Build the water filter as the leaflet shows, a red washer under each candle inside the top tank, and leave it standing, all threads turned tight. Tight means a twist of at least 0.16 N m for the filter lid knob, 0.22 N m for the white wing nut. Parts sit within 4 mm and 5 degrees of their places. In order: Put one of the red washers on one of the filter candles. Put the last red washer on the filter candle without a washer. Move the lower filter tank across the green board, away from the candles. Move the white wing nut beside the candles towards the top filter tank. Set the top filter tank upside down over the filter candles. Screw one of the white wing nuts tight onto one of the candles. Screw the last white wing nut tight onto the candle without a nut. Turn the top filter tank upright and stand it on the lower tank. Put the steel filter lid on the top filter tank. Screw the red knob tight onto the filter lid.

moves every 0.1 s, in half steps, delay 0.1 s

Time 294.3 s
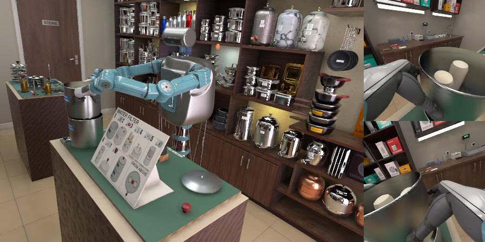C519 R367589580530552420406501466079t511483620i516609622m506544574e398571696 L381587545476575561593500537073t516512623i515392623m506456575e482567549

Ri504481505
Rt508512504i504481505 Lt510489503
Rt509513504i504481505
Ri504481505
Rt509515504i504482505
Ri504482505 Li506501500
Ri504482505
Rt509515504i504482505
Ri504482505 Lt510489503
Ri504482505
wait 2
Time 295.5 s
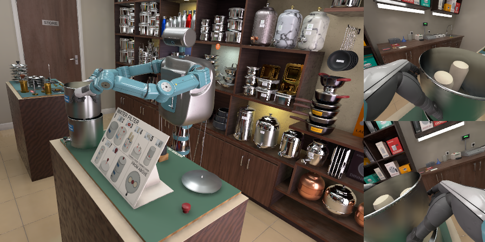C519 R367589580530552420406501466078t512483620i515608623m506544574e398571696 L381587545476575561593500537073t515513623i515392623m506456575e482567549

Rt509516505
Ri504483505
hold
Li505501500
Ri505484504 Li505501500
Rt510517505i505484504 Lt511488503i505501500
R521490486 L496496520i505501500
R522492489 L499498522
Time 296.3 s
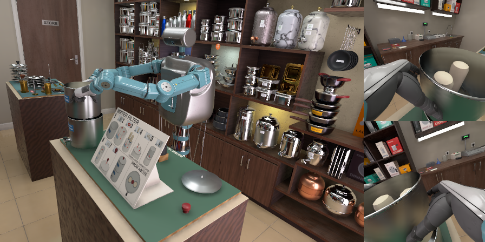C519 R367589580530552420406501466078t512482621i515607623m506544574e398571696 L382587545476575561593500537074t515513623i516392623m506456575e482567549

R524494490t509516504i505485504 L501498523i505502500
R522494489t509515504i505485504 L499498522
Ri505485504
R516490486496496500500t509512503 Lt512488503
